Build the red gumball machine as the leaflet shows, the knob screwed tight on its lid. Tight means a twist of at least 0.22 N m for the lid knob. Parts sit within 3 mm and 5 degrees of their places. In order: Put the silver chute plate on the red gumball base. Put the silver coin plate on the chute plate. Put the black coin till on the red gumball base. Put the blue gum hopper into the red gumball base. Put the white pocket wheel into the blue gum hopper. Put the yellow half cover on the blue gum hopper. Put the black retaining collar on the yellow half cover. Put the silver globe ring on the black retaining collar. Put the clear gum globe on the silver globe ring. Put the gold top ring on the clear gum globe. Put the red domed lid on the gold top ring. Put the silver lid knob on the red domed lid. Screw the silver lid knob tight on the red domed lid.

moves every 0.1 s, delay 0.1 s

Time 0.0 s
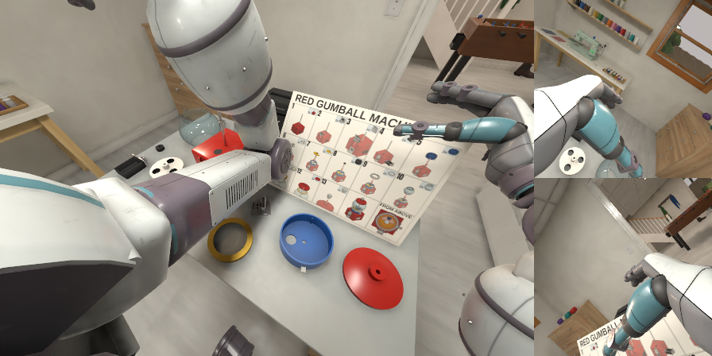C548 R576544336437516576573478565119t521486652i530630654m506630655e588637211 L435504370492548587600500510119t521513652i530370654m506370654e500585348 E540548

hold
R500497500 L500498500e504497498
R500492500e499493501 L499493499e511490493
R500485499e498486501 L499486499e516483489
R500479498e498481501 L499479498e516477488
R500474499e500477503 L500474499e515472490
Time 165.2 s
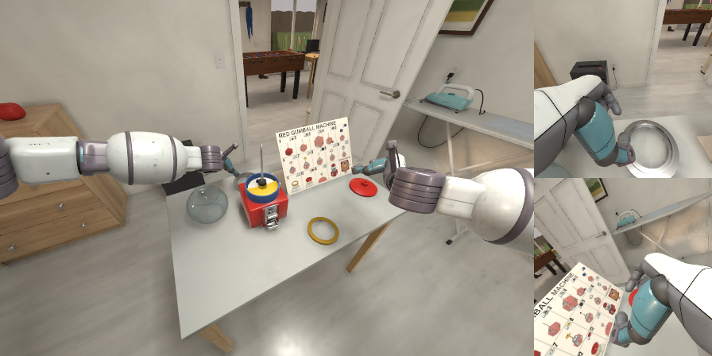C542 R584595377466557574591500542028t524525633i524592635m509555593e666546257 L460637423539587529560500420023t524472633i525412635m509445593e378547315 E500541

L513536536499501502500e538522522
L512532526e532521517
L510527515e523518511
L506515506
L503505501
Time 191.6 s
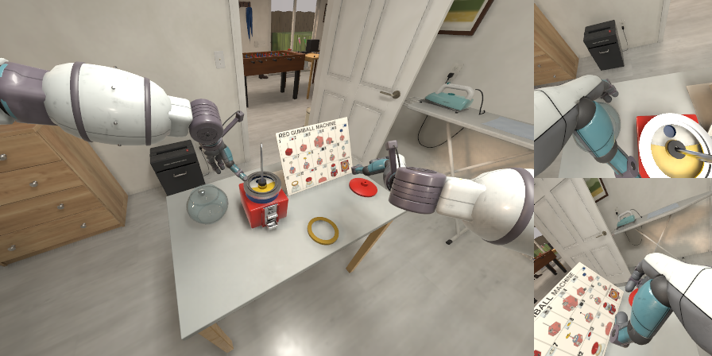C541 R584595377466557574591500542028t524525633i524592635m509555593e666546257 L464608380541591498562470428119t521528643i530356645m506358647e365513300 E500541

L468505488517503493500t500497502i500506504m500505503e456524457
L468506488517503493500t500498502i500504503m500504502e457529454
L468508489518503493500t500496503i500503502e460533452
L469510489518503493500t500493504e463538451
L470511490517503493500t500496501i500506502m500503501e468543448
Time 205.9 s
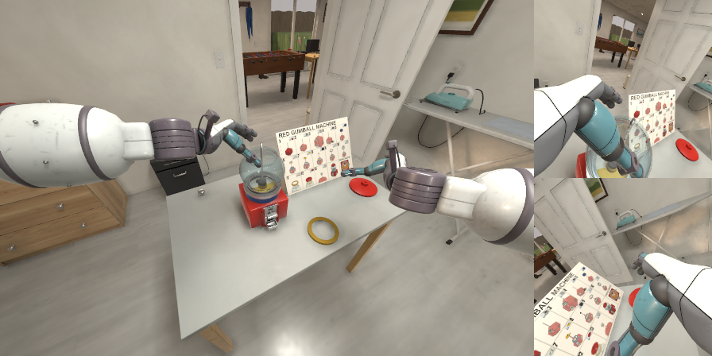C542 R584595377466557574591500542119t521456630i530659630m506660632e666546256 L489578379574564520517511402119t522514652i530370653m505369654e352532290 E500541

R486514485500493499500t500508508i500492508m500490509 L479487495499491498500e490495485
R480523478500489498500t500511510i500490510m500489510 L466488495500487498500e485501478
R478532475500487497500t500511509i500489510m500488510e504509488 L456497494500484498500e480508474
R479534476500486497500t500511507i500488509m500488508e504505488 L452504496500482498500e481511473
R482538477500485498500t500508505i500488508m500494504 L453512498499482497500e484512474
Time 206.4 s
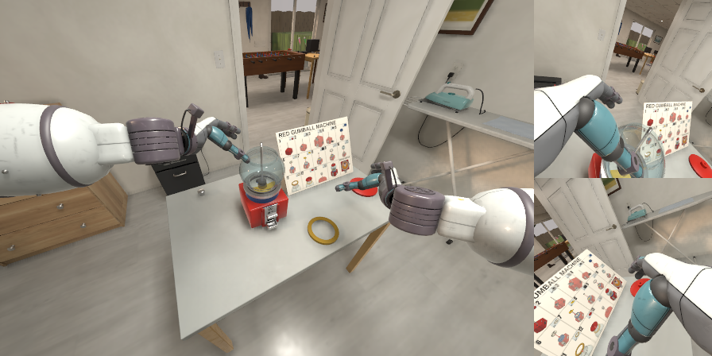C541 R575606367456559568582496557119t521468641i530647643m506645646e667549252 L473574377570562535538509408119t522514652i530370653m505369654e343534277 E500541

R484543478500485498500t500505503i500494504m500495503 L455521499499482497500e487513478
R485543479500486498500t500503502i500495503m500497502 L456522500499482498500
R485542481500486497500t500502501m500497502 L457522500499482498500
R485544483500485497500t500502501i500499500m500499500 L456523500499482498500
R485544488500485498500t500502499i500495502m500496501e497510505 L456523501500482498500e494508488
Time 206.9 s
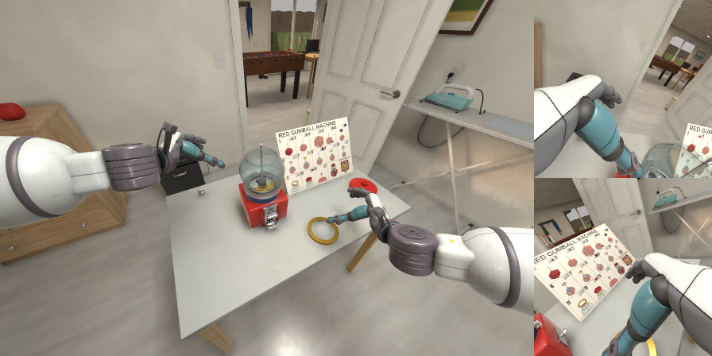C541 R565629355443562554564492577119t521476646i530637649m506638650e667555249 L448584377558559556567505426119t522514652i530370653m505369654e338541266 E500541

R486543492499487498500t500496497i500500501m500500501e495510511 L455521501500481498500e495505489
R489535497499489498500t500501501i500502500m500501500e495510512 L456519500499481498500e497506489
R492527500500492498500t500509504i500498500m500499500 L457517500499482498500e496505491
R496514501500496499500t500521506i500490502m500494500 L464512500499486498500
Rt500525506i500485504m500491502 L474508500500490499500
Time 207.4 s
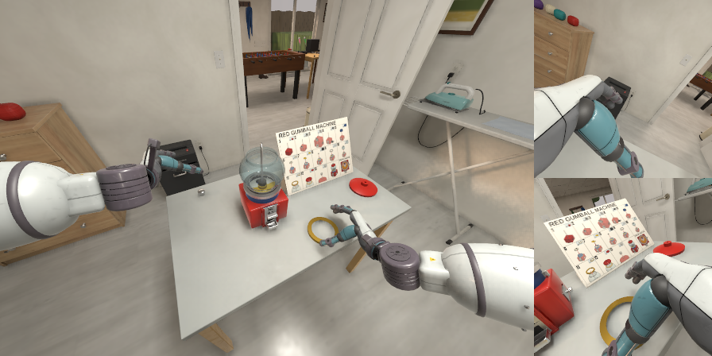C542 R558648352436564541547490588119t521481648i530635650m506636650e665560254 L424594378540557572587501451119t522514652i530370653m505369654e335544260 E500541

Rt500494498i500504499m500502500 L486504499500494500500
L496501500
L500500501
hold
hold
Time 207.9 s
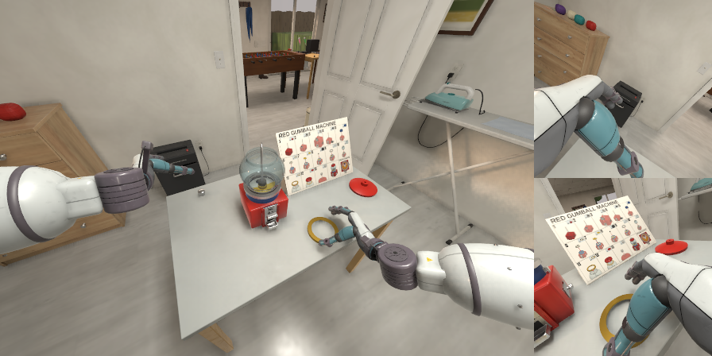C542 R558648352435564541547491588119t521480648i530636650m506637651e665560254 L418595378535557574590500457119t522514652i530370653m505369654e335544260 E500541

hold
R498509502
R496517504
R495519504e495516506
R496514503e496515502
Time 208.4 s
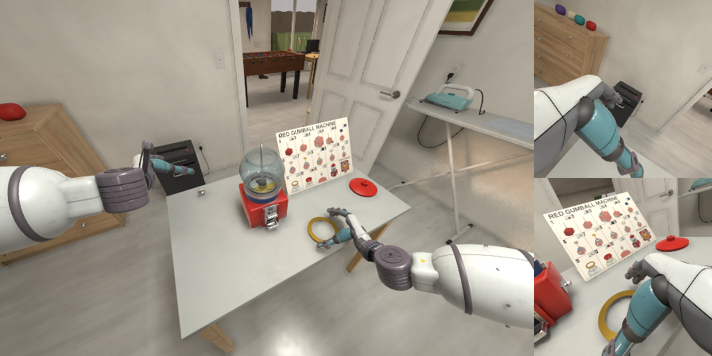C542 R557653353435564541547491588119t521479647i530636650m506637651e663564257 L418595378535557574590500457119t522514652i530370653m505369654e335544260 E500541

R498508501
hold
hold
Rt500500501i500499501m500499501
Rt500504503i500496503m500496503
Rt500508504i500493504m500492504
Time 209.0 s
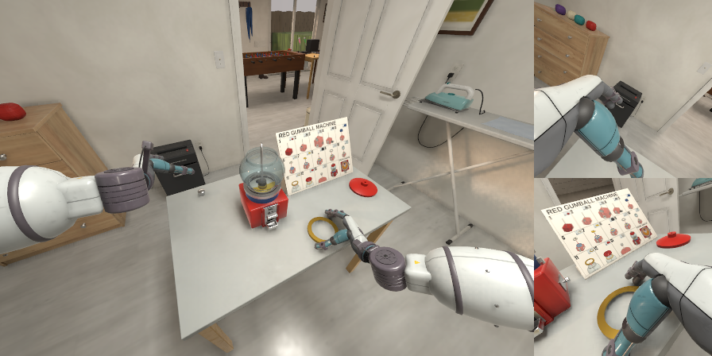C542 R556655354435564541547491588119t521479648i530636651m506636652e662566257 L418595378535557574590500457119t522514652i530370653m505369654e335544260 E500541

Rt500510505i500490504m500489503
Rt500510503i500493502m500495501
Rt500503501i500496501m500496500
Rt500497499i500497500m500497500
Rt499507502i500492502m500495501
Rt500521504i500484503m500491501
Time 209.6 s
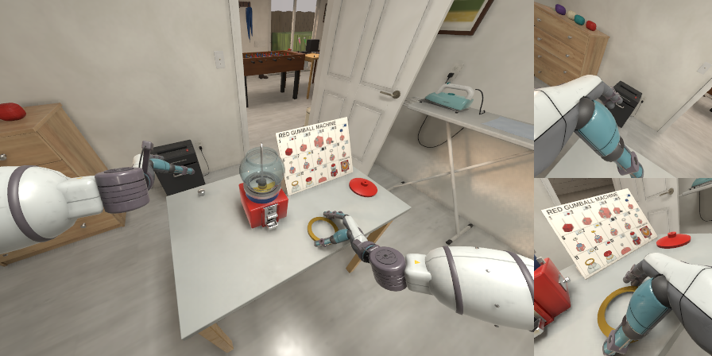C542 R556655354435564541547491588119t522487652i530624654m506627654e663566257 L418595378535557574590500457119t522514652i530370653m505369654e335544260 E500541

Rt500527504i500482503m500490501
Rt499516503i500492502m500492501
Rt498510502i500498499m500488500
Rt497504501i500503498m500488501 L500500500
Rt497506502m500484501
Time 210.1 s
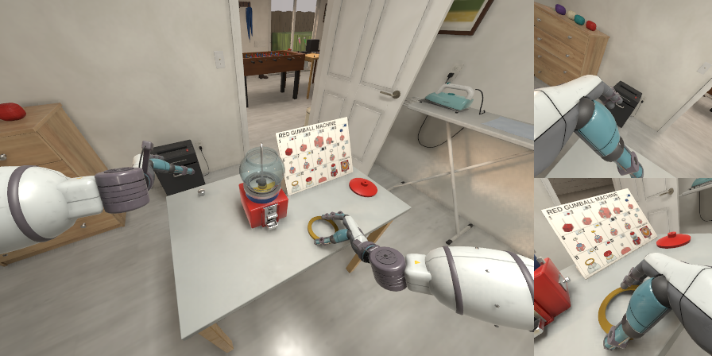C541 R556655354435564541547491588105t523494654i530609657m506629654e663566257 L418595378535557574590500457119t522514652i530370653m505369654e335544260 E500541

Rt497505501i500504499m500489501
R500500500t498502501i500506500m500492501
R500496500t497502500
R500492500t498501500i500505499m501494500
R500488500t499501500i500503499m501495500
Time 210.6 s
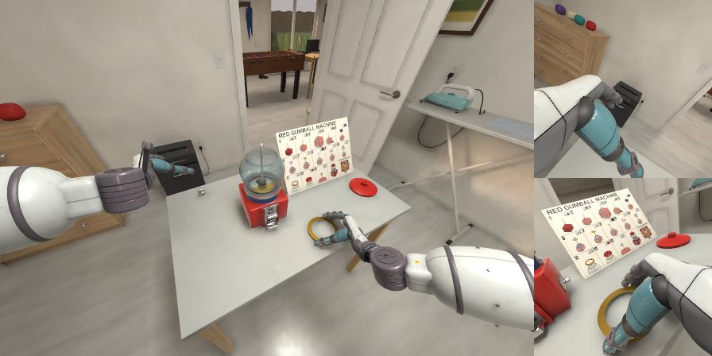C542 R556654354435564541547491588111t521489653i530616656m506625654e663565256 L418595378535557574590500457119t522514652i530370653m505369654e335544260 E500541

R500487499i500503499m501497500
R500491499500499500500t500502501i500505500m500501500
R500497500t500501500i500506499m499503500
Ri500504500
hold
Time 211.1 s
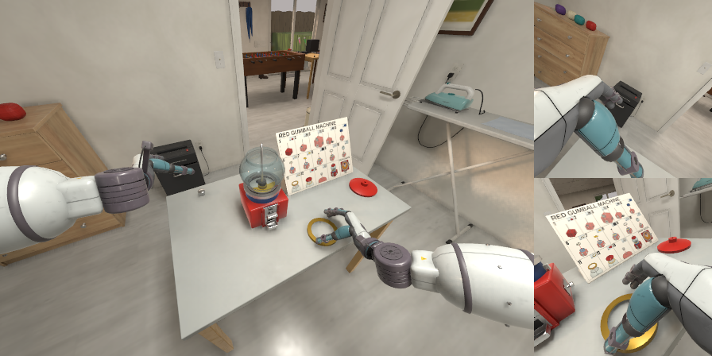C541 R557650354435565540546491588112t521491653i530623655m506623654e664564255 L418595378535557574590500457119t522514652i530370653m505369654e335544260 E500541

hold
Rt500499500i499501500m500492500
Rt500497499i496503499m500466492
Rt500495499i493504499m502439467
Rt500495499i493504498m503442448
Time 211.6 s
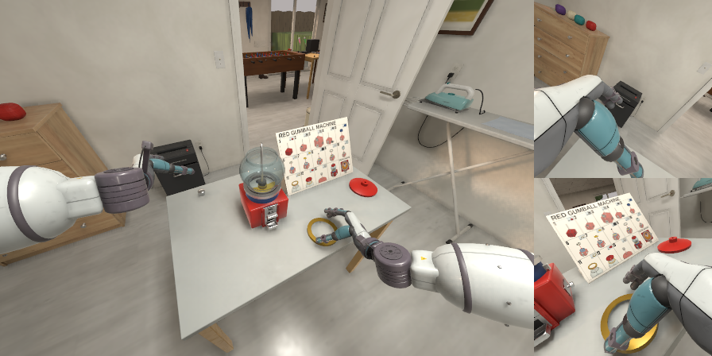C541 R556650354435564540546491588103t521491653i527626654m506603651e664564255 L418595378535557574590500457119t522514652i530370653m505369654e335544260 E500541

Ri497503499m499466454
Ri495505498m499487473
Rm501497491
Rm501498492
R500500501t500506501i499498500m501499494
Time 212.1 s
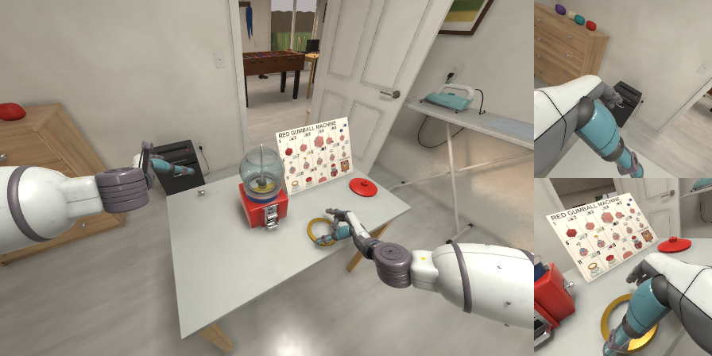C542 R556650353435564540546491588086t521486652i522630653m508555599e664564255 L418595378535557574590500457119t522514652i530370653m505369654e335544260 E500541

R502499505498501497500t500509501i499495501
R505498510495501494500t500512501i499493501
R507499515492502491500t500511500i500491501
R509500518490502489500t500511500i500490501e495485520
R509502518490502488500t500511500i500489500e493484524
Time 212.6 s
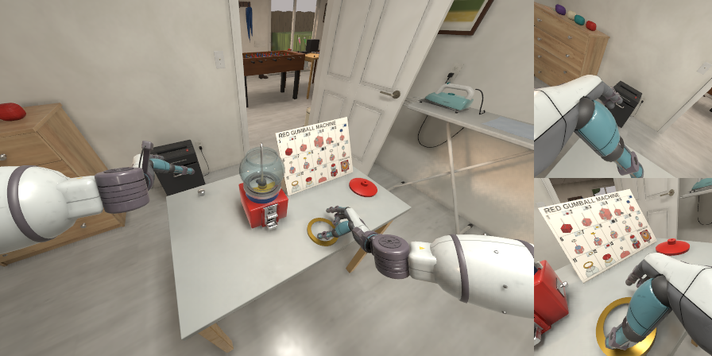C541 R559650358443573536547494588066t521500653i521620654m508554593e662560261 L418595378535557574590500457119t522514652i530370653m505369654e335544260 E500541

R508504517490502489500t500510499i500489500
R506506513492502491500t501511495i500489500
R502506507494501493500t502512487i500489494
R500504503t502512481i501489488
Rt502507485i503490484
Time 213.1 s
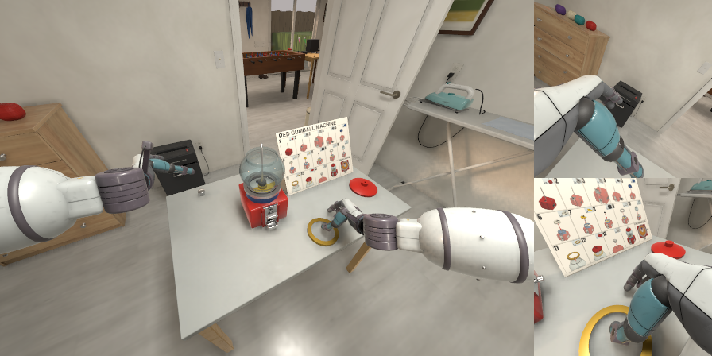C542 R563653364456586526549499587035t523521641i522599649m508554593e659556270 L418595378535557574590500457119t522514652i530370653m505369654e335544260 E500541

Rt501506492i503491486
Rt500506498i502491492
Ri501491497
Rt500501499i500497499
Rt500501500i500497500
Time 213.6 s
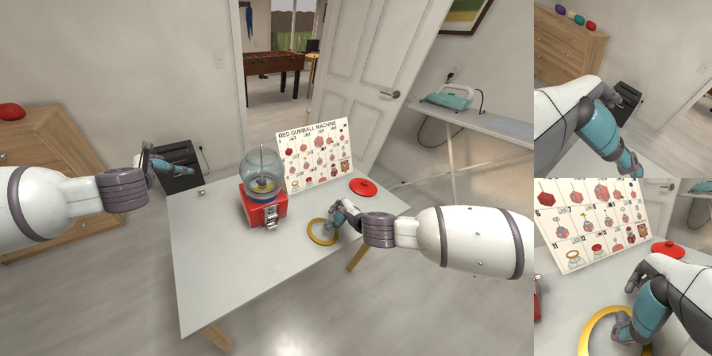C542 R563653365456586526549499587021t524529633i525586635m508554593e659556270 L418595378535557574590500457119t522514652i530370653m505369654e335544260 E500541

hold
Rt500504500i500498500
Ri501497499m500500499
R499507500t500501500i500499500
R496516501500500499500t500500499i500498500
R495520501t501500500i499502500
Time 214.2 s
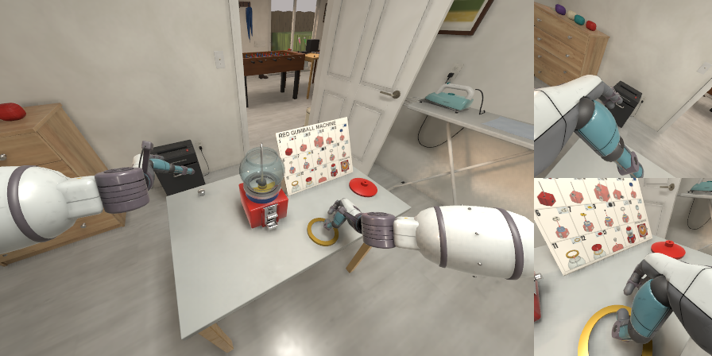C541 R562655365456586526549499587017t524531633i526583635m508554592e658558271 L418595378535557574590500457119t522514652i530370653m505369654e335544260 E500541

R496517502500500500500t500501500i500501500m500500501
R498510501
R499504500
R500502499e499497503
Re499498502
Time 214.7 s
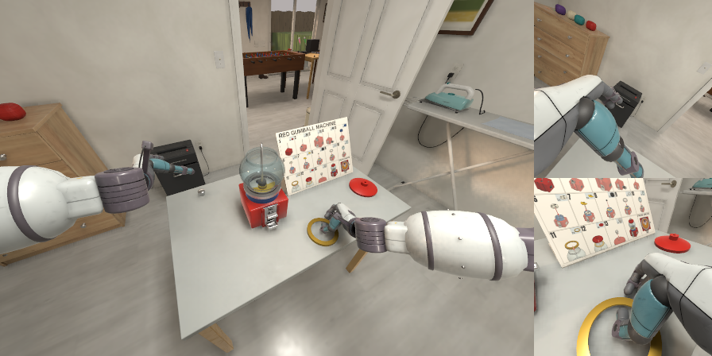C541 R561661365457587526549499587016t524532633i526584635m509554592e656560274 L418595378535557574590500457119t522514652i530370653m505369654e335544260 E500541

hold
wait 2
R500501500t500501500i500498500
Rt500505500i501495500
hold
Ri501495500
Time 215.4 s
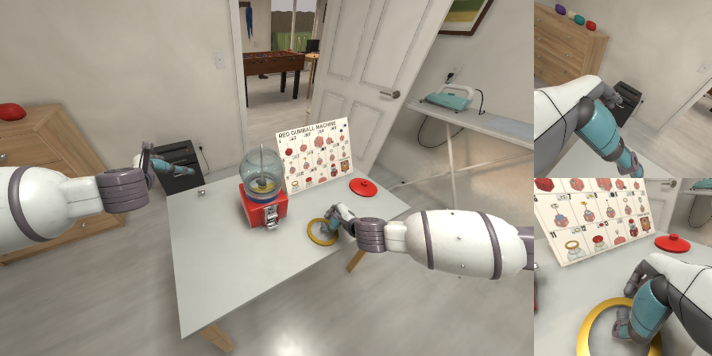C541 R561661365457587526549499587011t524536633i526580635m509554592e656560274 L418595378535557574590500457119t522514652i530370653m505369654e335545260 E500541

Ri500495500
Rt500501500i500495500
Rt500501500i500495500
Rt500502500i501495500
Rt500503500i501495500
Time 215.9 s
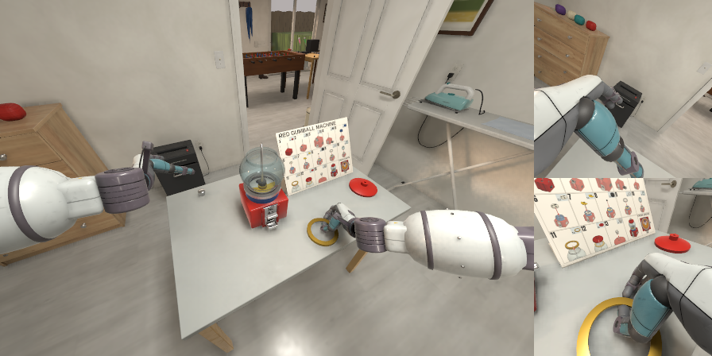C541 R561661365457587526549499587006t524538633i527574635m509554592e656560274 L418595378535557574590500457119t522514652i530370653m505369654e335544260 E500541

Rt500504500i500501500
Rt500504500
Rt500504498i500495498m500500499
Rt501509495i502489495m500500496
Rt501513493i503485492
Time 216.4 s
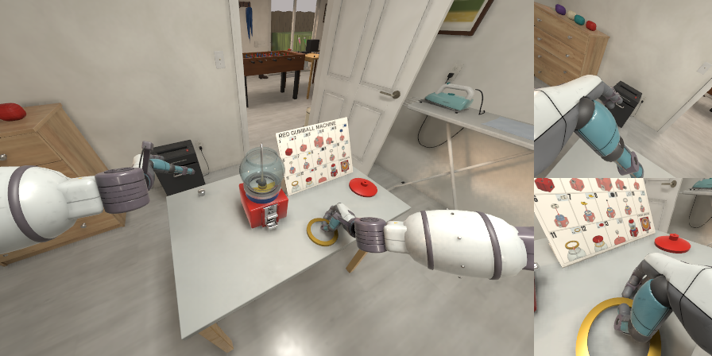C541 R561661365457587526549499587001t524541633i527572635m509554592e656560274 L418595378535557574590500457119t522514652i530370653m505369654e335544260 E500541

Rt501511495i502489494m500500496
Rt501507498i501492497m500500496
Rt501504499i501494498m500500496
Rm500500496
R500500500t501505498m500500496
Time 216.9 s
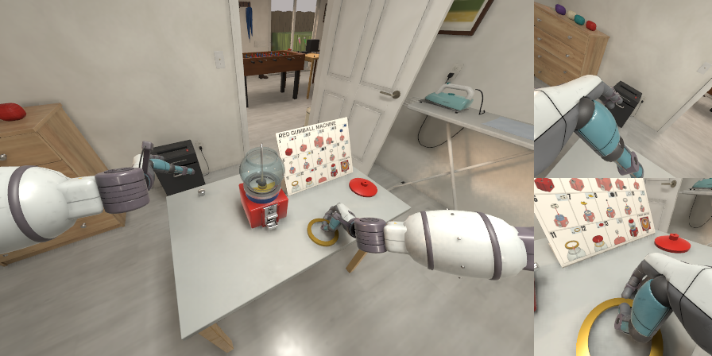C541 R561661365457586526549498587001t524541633i527571635m509554585e656560274 L418595378535557574590500457119t522514652i530370653m505369654e335544260 E500541

Rm500500496
hold
R500499500m500501497
R500495500
R500490500
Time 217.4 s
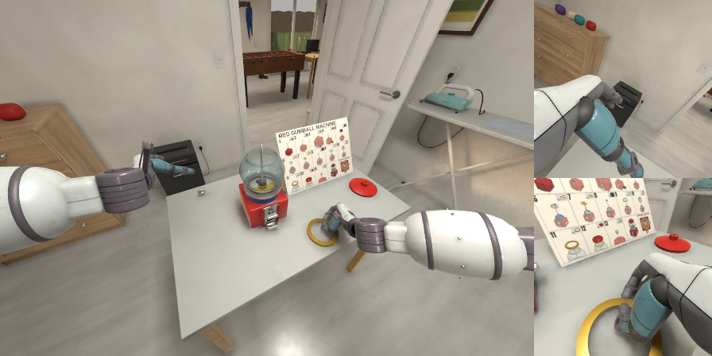C542 R561661365457586526549499587001t524541633i527571635m509555580e656560273 L418595378535557574590500457119t522514652i530370653m505369654e335544260 E500541

R500485500
R500480501
R499476504t501507497i501492496m500500499e503487499
R498473507t501509496i501491495e502485501
R498475508t502510496i502490495
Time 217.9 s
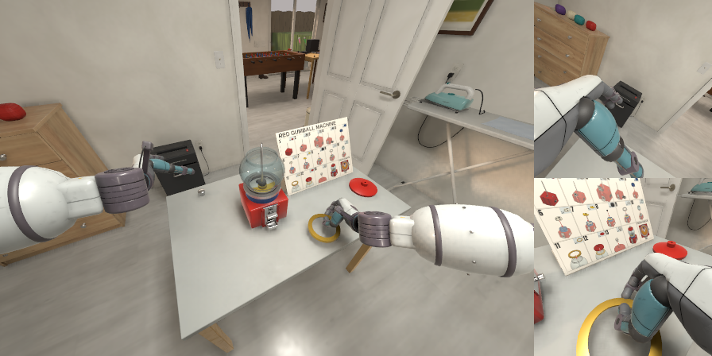C541 R560650366457586526549498587001t524541633i527571635m509555579e658554272 L418595378535557574590500457119t522514652i530370653m505369654e335544260 E500541

R498481506t502511495i503488494
R499490503t502513495i503487493
R500496501t502513494i502487492
Rt502514494i501486492
hold
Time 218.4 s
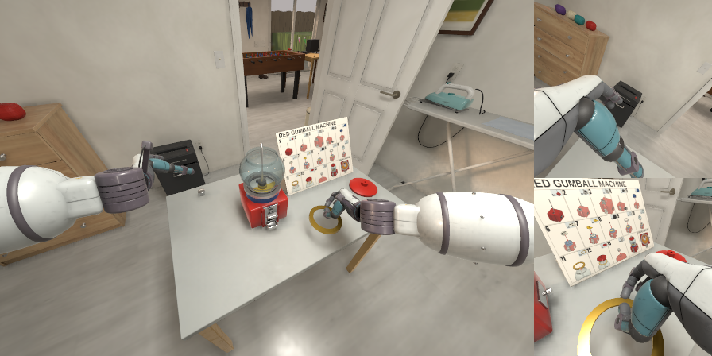C542 R560643368457586526549499587000t524542632i528570635m509555578e658552272 L418595378535557574590500457119t522514652i530370653m505369654e335544260 E500541

R499498501
R496488505
R492477509
R489468513e495485511
R488463516500500499500e494482513
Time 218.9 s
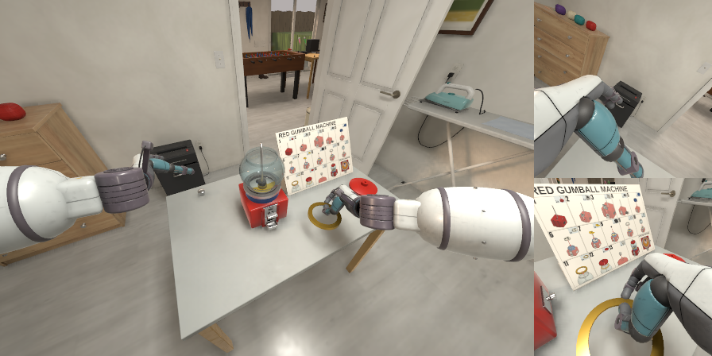C542 R558637371457586526549499587000t524542632i528570636m509555578e657549274 L418595378535557574590500457119t522514652i530370653m505369654e335544260 E500541

R488461519e493482514
R489462519e492483514
R488462519500500499500e491483515
R487462519e492484514
R486463519e489483516
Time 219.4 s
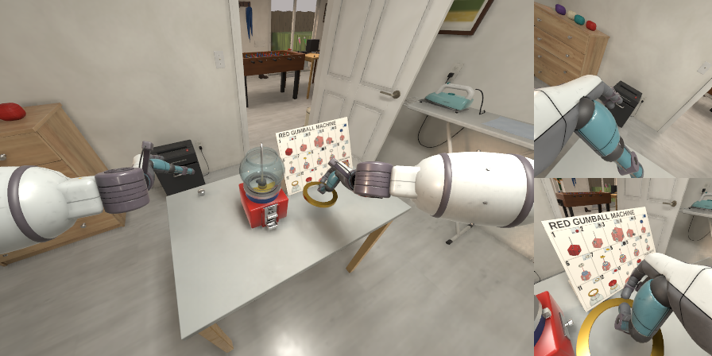C542 R551616381458587526549498587000t524542632i528570636m509555578e653540282 L418595378535557574590500457119t522514652i530370653m505369654e335544260 E500541

R485463518e488484516
R484462518500500499500e488483516
R482464517e487481517
R481465516500500499500e485483518
R479463516e485481517
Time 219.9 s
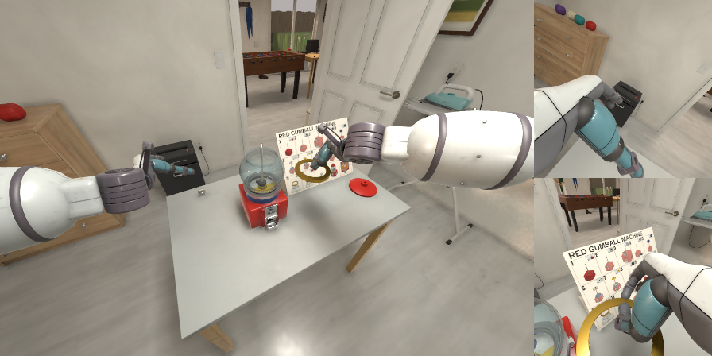C541 R543597391459587526549497587000t524542632i528570636m509555578e646531291 L418596378535557574590500457119t522514652i530370653m505369654e335544260 E500541

R478464514e483481518
R476466513501500499500e482484518
R475467511t503513495i502485491e480483518
R472466510e479482518
R470468507e477481518
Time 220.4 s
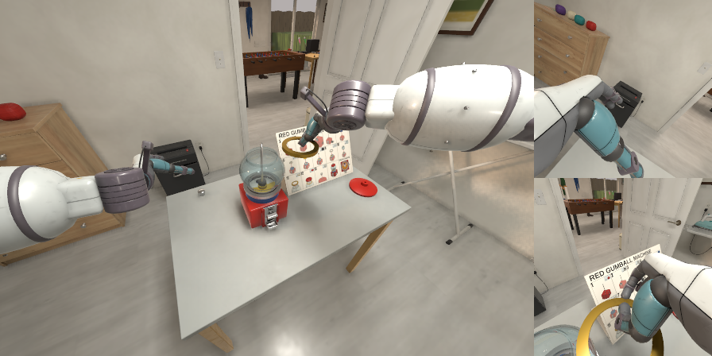C542 R530578398460588527549496587000t524542632i527570636m509555578e636521300 L418595378535557574590500457119t522514652i530370653m505369654e335544260 E500541

R468470505500500499500e476482518
R466473501e474483518
R464477498e474484517
R462485494e473486517
R463496491
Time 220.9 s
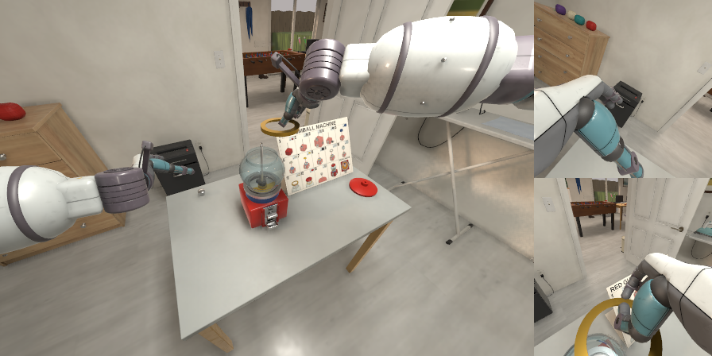C542 R512563399461588527549496587000t525542633i527570636m509555578e622512310 L418595378535557574590500457119t522514652i530370653m505369654e335544260 E500541

R474514492501500499500
R487531495e490512510
R496537498e498516506
R500535500e501517504
R501529500e501515503
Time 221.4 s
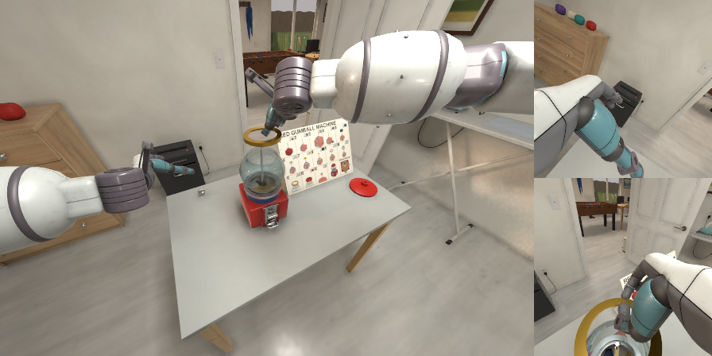C542 R502575396462588527549494587000t525542633i527570636m509555578e617518315 L418595378535557574590500457119t522514652i530370653m505369654e335545260 E500541

R500524499t502510497i502488493e499512503
R500512500
Rt502512496i503486492
Rt502514494i503485491
R500499500
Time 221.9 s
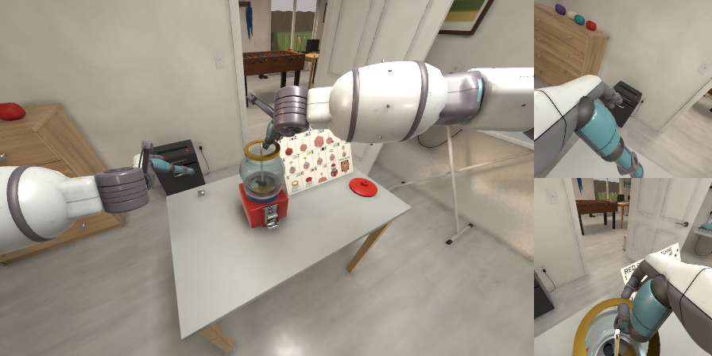C542 R502583396461588527549494587001t525542633i527570636m509555578e617521316 L418595378535557574590500457119t522514652i530370653m505369654e335544260 E500541

hold
R500500500499500500500
hold
hold
R500506499498500506500
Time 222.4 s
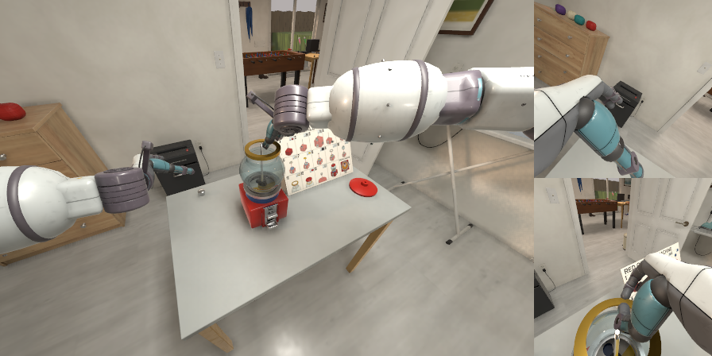C542 R502583396461588527549495587001t525542633i528570636m509555578e617521316 L418595378535557574590500457119t522514652i530370653m505369654e335544260 E500541

R500513498497500510500
R502514498498500508500
R501510499
hold
hold
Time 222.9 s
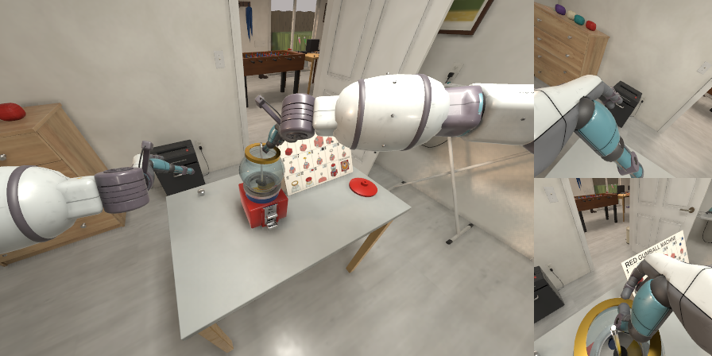C542 R502589395453585524549502587001t525542633i528570636m509555578e620527315 L418595378535557574590500457119t522514652i530370653m505369654e335544260 E500541

hold
hold
R501500501t502510496i502489493
Rt501504499i501496498
R501500501t500499500i499500500
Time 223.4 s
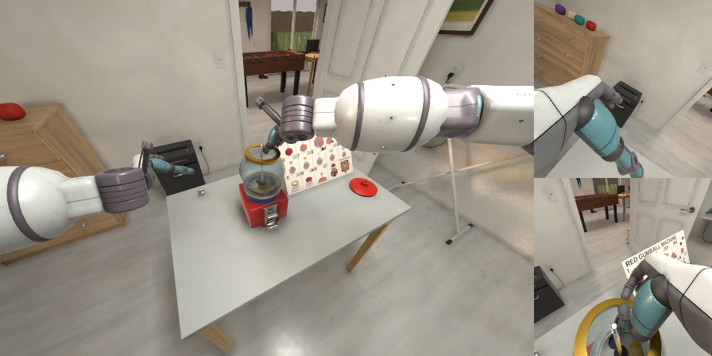C542 R502589395453585525549502587001t525542633i529570635m509555578e620527315 L418595378535557574590500457119t522514652i530370653m505369654e335544260 E500541

R501500501i499501500
R504501497t500499500e504497497
R506502492i500501499
R507502489t500497499i500503499
R507502488t500493500i499509499m500499504
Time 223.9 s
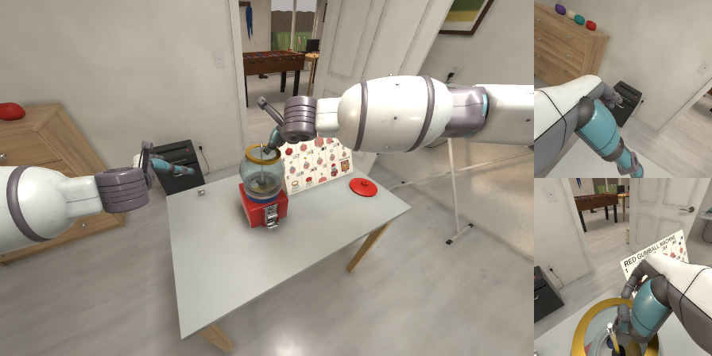C542 R504589393453585525549502587004t525540634i528572636m509555578e623527313 L418595378535557574590500457119t522514652i530370653m505369654e335544260 E500541

R507503489t499490501i498511499m500500507
R506503490t499494500i498507500m500500507
R502502492t499500500m500500508
R497500495t500504499i500499500m500500507
Rt500504499i500499500m500499506
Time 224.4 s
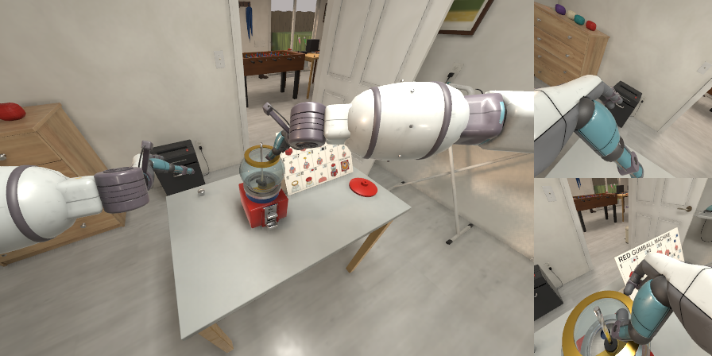C542 R506590388453585525549502587016t524533633i526582635m509555588e625528311 L418595378535557574590500457119t522514652i530370653m505369654e335544260 E500541

hold
R500500500t500501500m500500503
hold
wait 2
R500493500e500493499
R501486501e500488498
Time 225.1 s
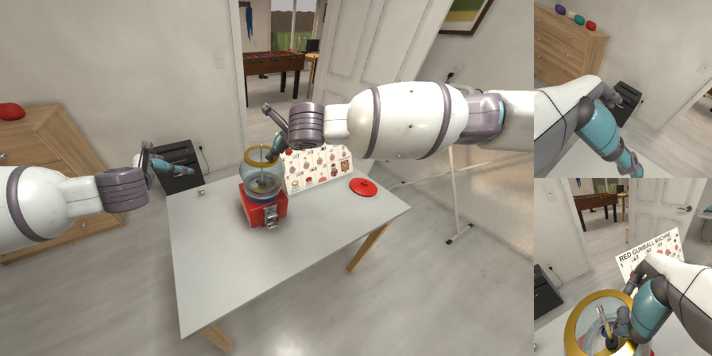C542 R506590388453585524549502587012t524535633i526582635m509555593e625527311 L418595378535557574590500457119t522514652i530370653m505369654e335544260 E500541

R503481500
R505482498
R506482498m500500499
R506484497
R504490498
